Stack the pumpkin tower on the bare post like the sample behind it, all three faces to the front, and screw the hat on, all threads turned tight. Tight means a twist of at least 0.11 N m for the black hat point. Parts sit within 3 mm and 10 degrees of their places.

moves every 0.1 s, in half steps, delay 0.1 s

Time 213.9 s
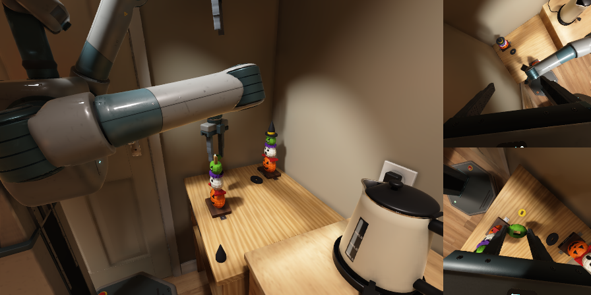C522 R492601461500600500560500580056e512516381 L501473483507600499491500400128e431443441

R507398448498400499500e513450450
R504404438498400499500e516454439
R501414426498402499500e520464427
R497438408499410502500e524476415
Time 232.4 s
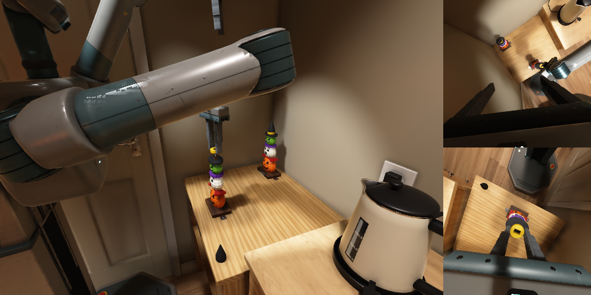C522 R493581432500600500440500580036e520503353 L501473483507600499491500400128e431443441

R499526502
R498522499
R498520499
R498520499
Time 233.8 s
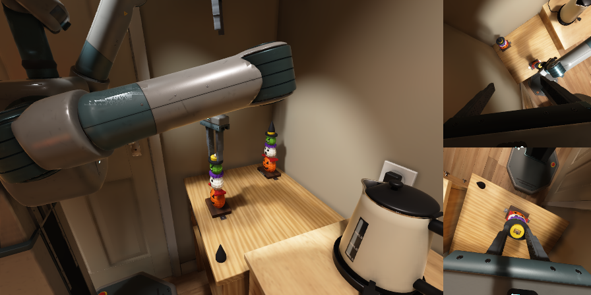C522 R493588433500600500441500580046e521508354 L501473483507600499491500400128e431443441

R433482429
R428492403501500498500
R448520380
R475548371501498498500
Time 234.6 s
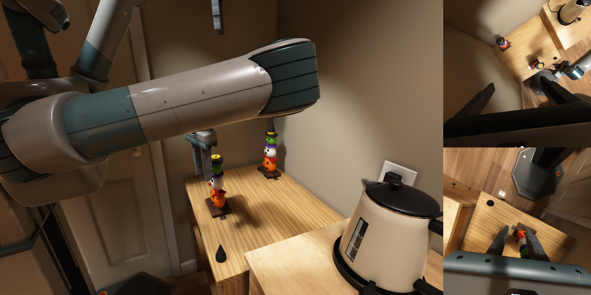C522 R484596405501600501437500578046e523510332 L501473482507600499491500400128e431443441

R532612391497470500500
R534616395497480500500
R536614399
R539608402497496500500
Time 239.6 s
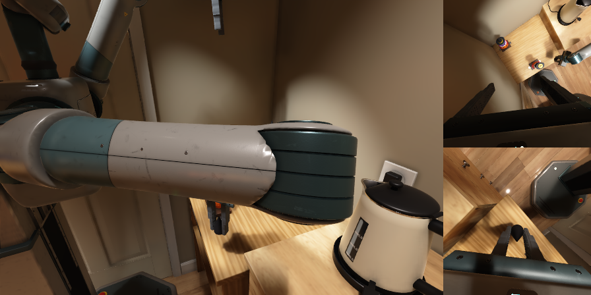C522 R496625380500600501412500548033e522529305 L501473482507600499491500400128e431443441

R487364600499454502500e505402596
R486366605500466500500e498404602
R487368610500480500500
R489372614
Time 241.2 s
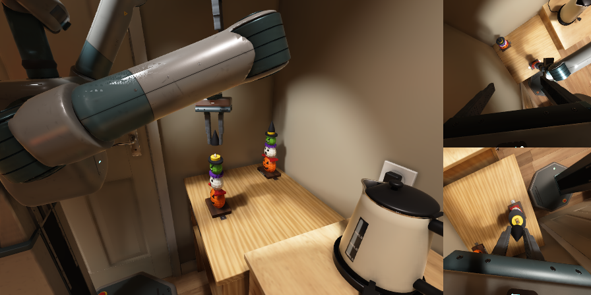C522 R493574436500600500402500519033e517496356 L501473482507600499491500400128e431443441

hold
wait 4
R497508490
R496516482
R494528475
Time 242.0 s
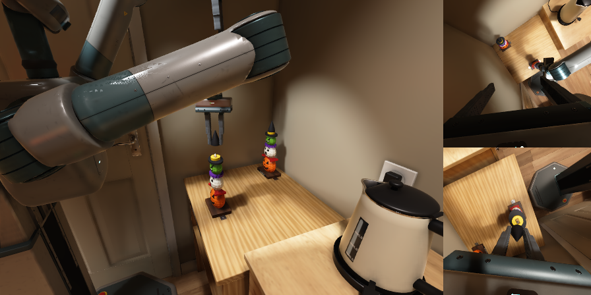C522 R493575436500600500402500519033e517497355 L501473483507600499491500400128e431443441

R494532475
R494530481
R496524489
R498516496
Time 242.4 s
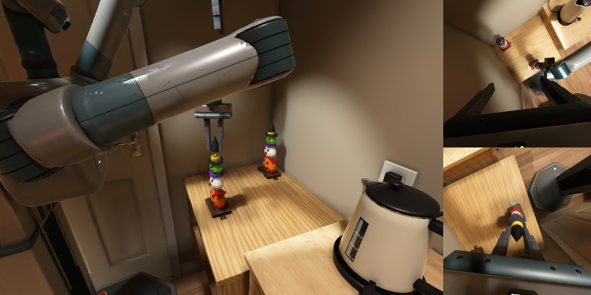C522 R493580433500600500402500519033e519499353 L501473482507600499491500400128e431443441

hold
hold
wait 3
R497502500
R497506500
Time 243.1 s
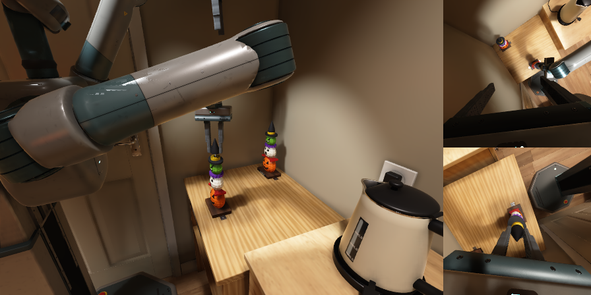C522 R493582432500600500402500519033e519501353 L501473483507600499491500400128e431443441

R497510500
R497510500
R497512498
R497510498
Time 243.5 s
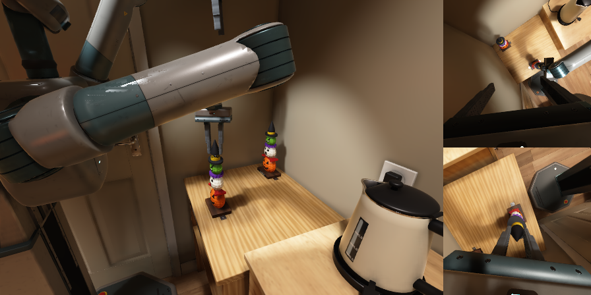C522 R493583433500600500402500519033e519501353 L501473483507600499491500400128e431443441

hold
R498502499
hold
hold
R498500499500544500500e495488504
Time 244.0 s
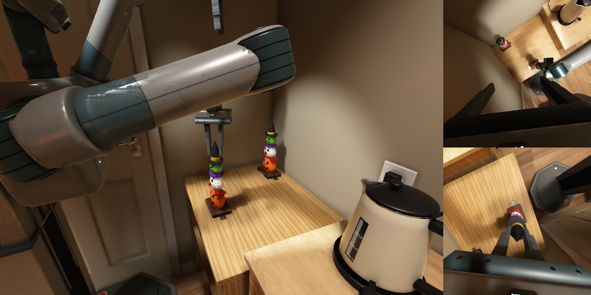C522 R493584433500600500402500519033e519502353 L501473483507600499491500400128e431443441

R498500499500588500500
R498500499500626500500
R498500499500640500500e488468506
R498500499500646500500
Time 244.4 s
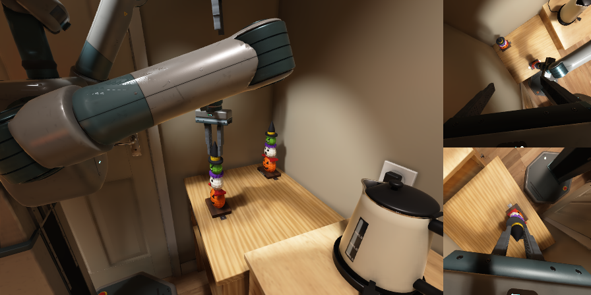C522 R493584433500600500414500551033e518500353 L501473483507600499491500400128e431443441

R498500499500648500500
R498500499500648500500e487466508
R498500499500648500500
R498500499500648500500e483462510
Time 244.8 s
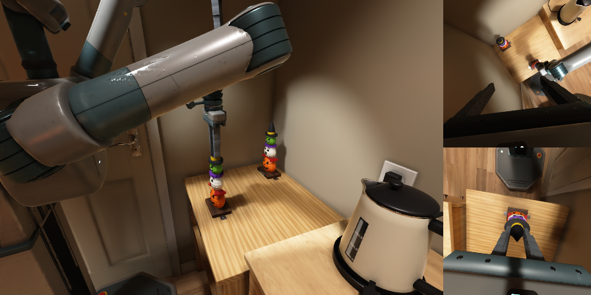C522 R493584433500600500475500597033e516494354 L501473483507600499491500400128e431443441

R498500499500648500500
R498500499500650500500e479460512
R498500499500650500500
R498500499500650500500e475458514
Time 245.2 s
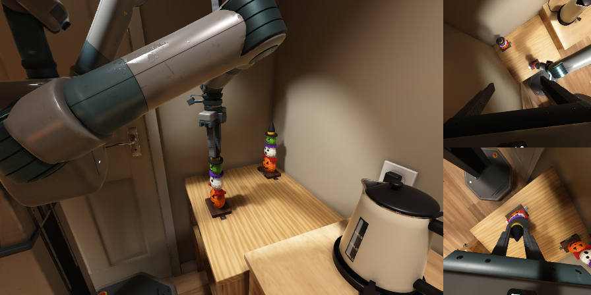C522 R493584433500600500552500585033e513488355 L501473483507600499491500400128e431443441

R498500499500648500500
R498500499500648500500e470454517
R498500499500648500500
R498500499500650500500
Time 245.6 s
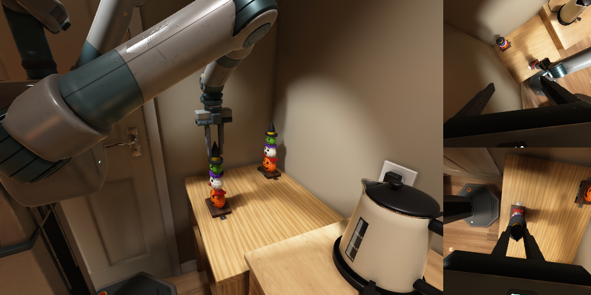C522 R493584433500600500597500522033e509480357 L501473483507600499491500400128e431443441

R498500499500650500500e461450525
R498500499500650500500
R498500499500648500500
R498500499500648500500
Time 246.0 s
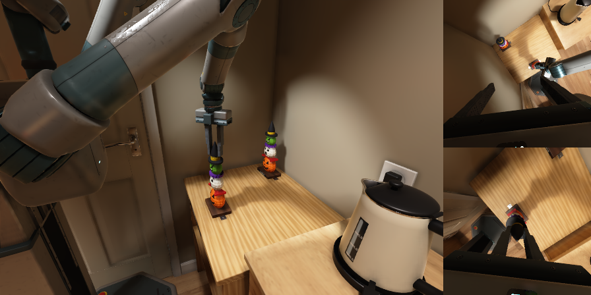C522 R493584433500600500584500446033e503472361 L501473483507600499491500400128e431443441

R498500499500648500500e444450538
R498500499500648500500
R498500499500648500500
R498500499500648500500
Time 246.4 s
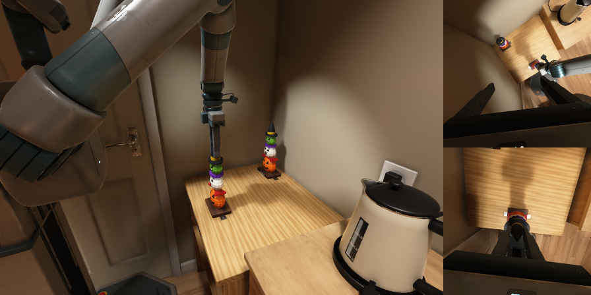C522 R493584433500600500520500402033e495464366 L501473483507600499491500400128e431443441

R498500499500650500500
R498500499500650500500
R498500499500642500500
R498500499498604499500
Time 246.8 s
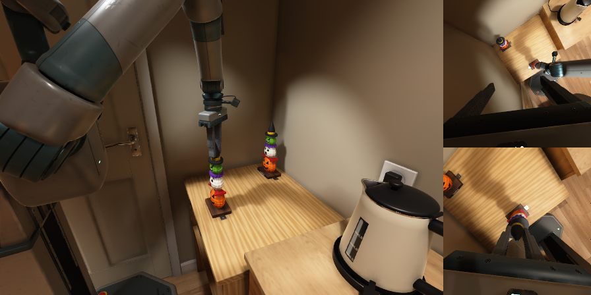C522 R493585433499600501443500418033e484457372 L501473483507600499491500400128e431443441

R498500499498560499500
hold
hold
R498500499500502500500
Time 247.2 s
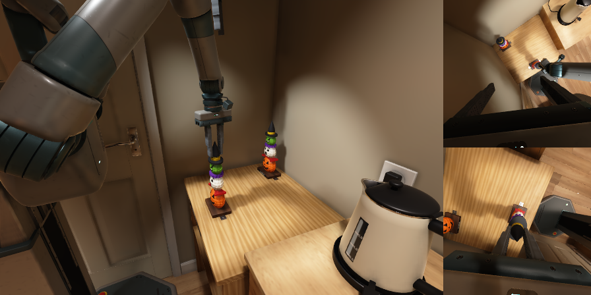C522 R493585433500600500413500450033e477454377 L501473483507600499491500400128e431443441

hold
R498500499500500500510
hold
hold
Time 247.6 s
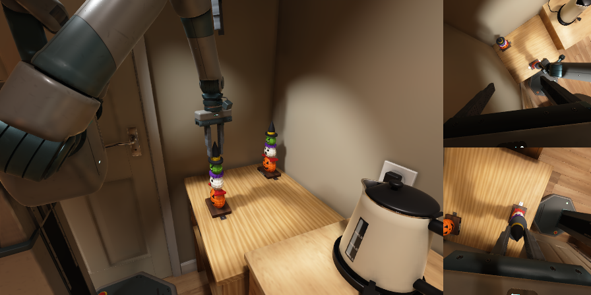C522 R493585432500600500412500452043e477454377 L501473483507600499491500400128e431443441

hold
R496498499500492500500
R496498499500456500500e550524470
R496500499500412500500e600554438
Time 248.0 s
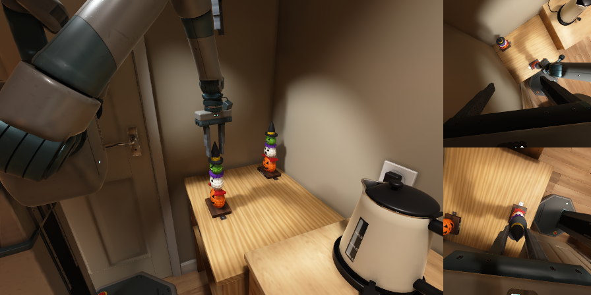C522 R493585433500600500413500450043e477454377 L501473483507600499491500400128e431443441

R500500497500380500500e622572424
R504498498501364498500
R506498499501358498500
R501496498501356498500
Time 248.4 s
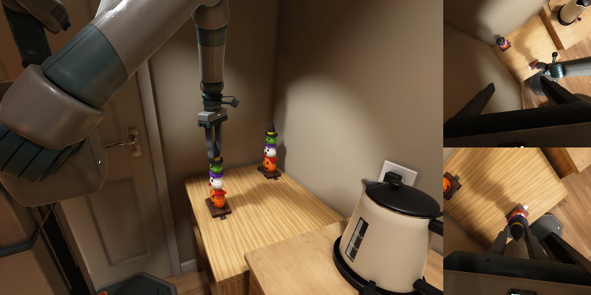C522 R493585432500600500458500409043e491462368 L501473483507600499491500400128e431443441

R497498500500356500500
R497498500500356500500
R498500499500356500500
R501500498500354500500
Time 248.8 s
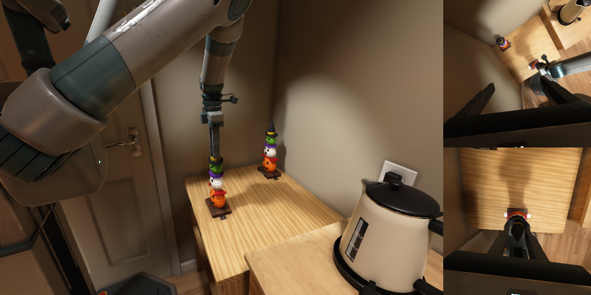C522 R492585432500600500534500406043e502471362 L501473483507600499491500400128e431443441

R498498499500354500500e541556479
R498498499500354500500
R497498500500354500500
R498498499500354500500e532550484
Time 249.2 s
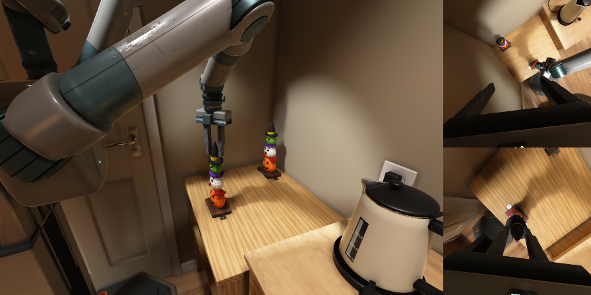C522 R493585432500600500590500457043e508479358 L501473483507600499491500400128e431443441

R498500499500354500500
R498498499500356500500
R498500499500356500500e523544490
R498500499500354500500
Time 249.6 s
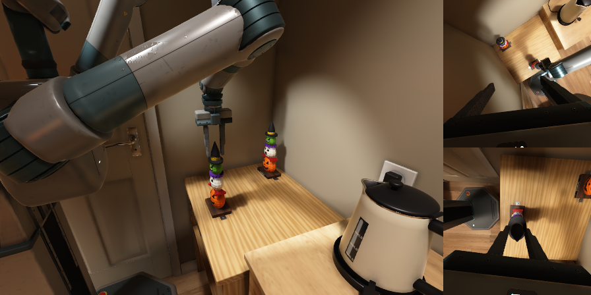C522 R493585432500600500594500533043e513487356 L501473483507600499491500400128e431443441

R498498499500354500500
R497498500500354500500
R497498500500354500500e516540495
R498500499500354500500
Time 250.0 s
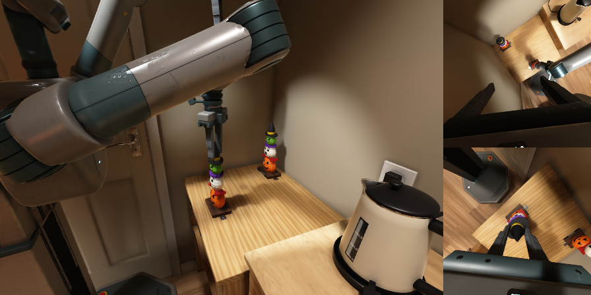C522 R493585432500600500543500590043e516493354 L501473483507600499491500400128e431443441

R498500499500354500500
R497498500500354500500e512536497
R498498499500354500500
R497498500500362500500
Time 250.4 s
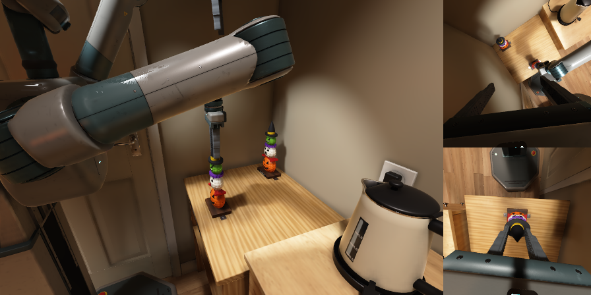C522 R493585433500600500467500594043e518499353 L501473483507600499491500400128e431443441

R497500498500398500500
R497498500500440500500
R498498499
hold
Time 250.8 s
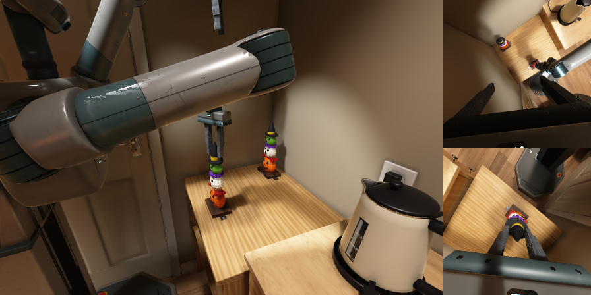C522 R493585432499600500424499565043e520503353 L501473483507600499491500400128e431443441

hold
hold
R497498500500500500484
hold
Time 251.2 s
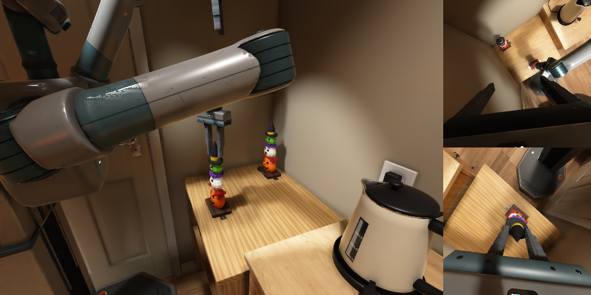C522 R493585432499600500422500563041e520503353 L501473483507600499491500400128e431443441

hold
hold
R498498499501508498500
R498498499501546498500e496486502
R498498499500592500500
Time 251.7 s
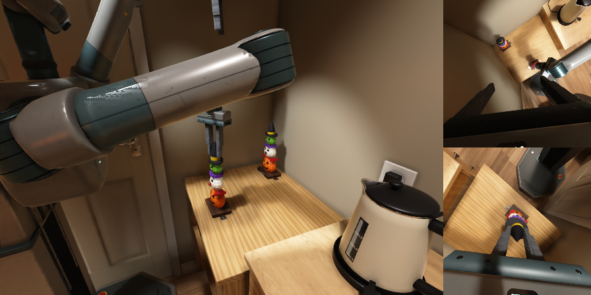C522 R493585432500600500424500565033e520503353 L501473483507600499491500400128e431443441

R498498499500628500500
R498498499500646500500e488468506
R498498499500652500500
R498498499500650500500
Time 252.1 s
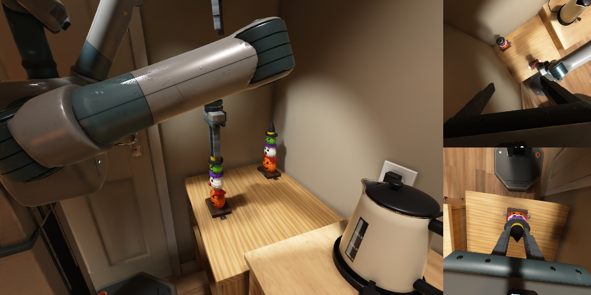C522 R493585433500600500478500598033e519500353 L501473482507600499491500400128e431443441

R498498499500626500500e488472506
R498498499500596500500
R498498499500570500500
R498498499500558500500
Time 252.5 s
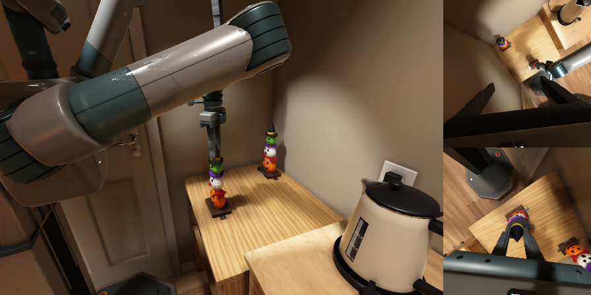C522 R493585433500600500542500591033e517494354 L501473483507600499491500400128e431443441

R498498499500554500500
R498498499500558500500
R498498499500582500500e490478507
R498500499500612500500
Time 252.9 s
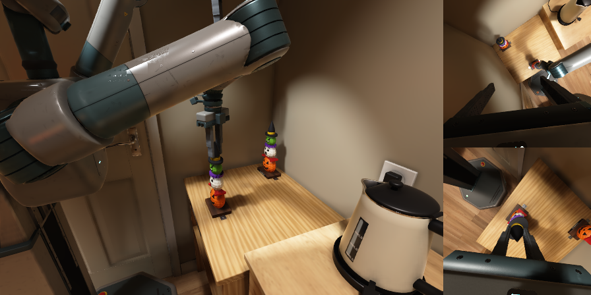C522 R493585433500600501568500573033e516492354 L501473483507600499491500400128e431443441

R498500499499636502500e480460513
R498500499499650502500
R498500499499654502500
R498500499500656500500
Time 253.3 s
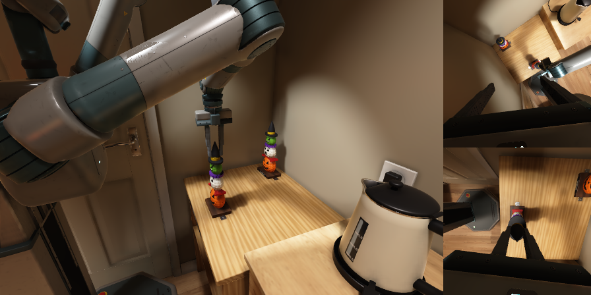C522 R493585433500600500599500512033e513486356 L501473483507600499491500400128e431443441

R497500498500656500500e468454519
R497500498500656500500
R497500498500656500500
R497500498499656502500e460448527
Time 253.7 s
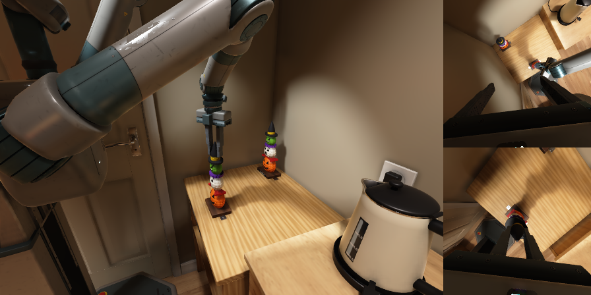C522 R493585433500600500575500434033e508479358 L501473483507600499491500400128e431443441

R497500498499656502500
R497500498500656500500
R497500498500656500500
R498500499500656500500
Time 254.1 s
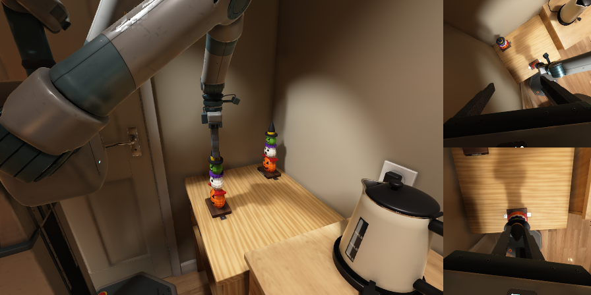C522 R493585433500600500502500400033e501470362 L501473483507600499491500400128e431443441

R498500499500656500500
R498500499500650500500
R498500499500610500500
R498498499498564499500
